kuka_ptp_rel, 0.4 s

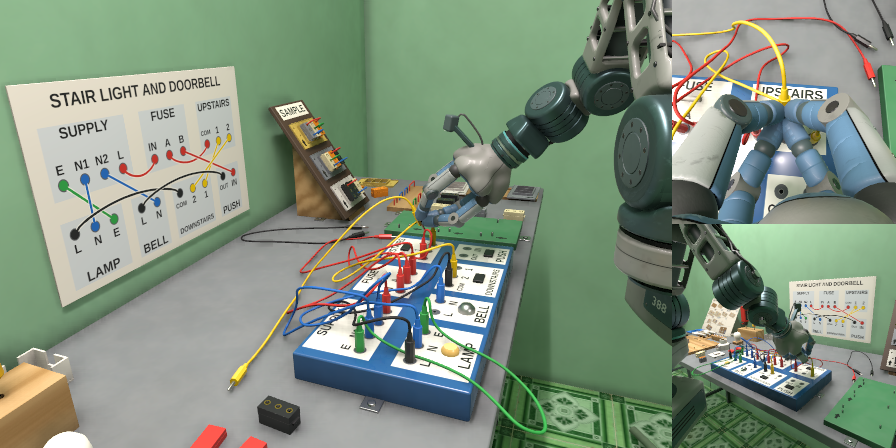R joints -13 121 24 130 -47 10 72, 348 -349 111, 64 -37 -68, -77 -37 -52, 1, tips 0 -12 158, 13 0 159, 0 8 157, -10 0 157. Torso joints 573. Base. Camera 651 449 396, -16 -93 -33, -98 18 -5

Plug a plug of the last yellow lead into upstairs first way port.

PTP_REL {A1 3.46, A2 -1.96, A3 4.55, A4 2.33, A5 -0.89, A6 -4.00, A7 -6.26}
GRIP(0.0)
